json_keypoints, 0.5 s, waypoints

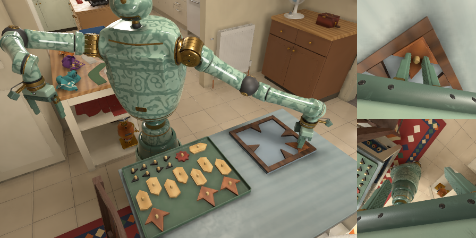R 424 -249 1120, 0 0 -100, 0 -100 0, 110. L 82 778 836, 0 0 -100, 100 -9 0, 24. Base. Camera 998 463 1670, -74 -23 -63, -26 96 -5
{"right": {"points": [423.4, -248.3, 1240.3, 423.9, -183.7, 1120.1, 424.0, -313.7, 1120.5]}, "left": {"points": [82.6, 777.5, 955.6, 104.3, 775.8, 835.6, 60.7, 779.6, 835.6]}, "base": [0.0, 0.0, 0.000]}

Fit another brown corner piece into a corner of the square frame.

{"right": {"points": [423.5, -248.4, 1240.2, 423.8, -183.7, 1120.0, 423.9, -313.7, 1120.3]}, "left": {"points": [97.6, 763.8, 981.3, 119.0, 762.0, 861.2, 75.4, 765.8, 861.3]}, "base": [0.0, -0.1, -0.001]}
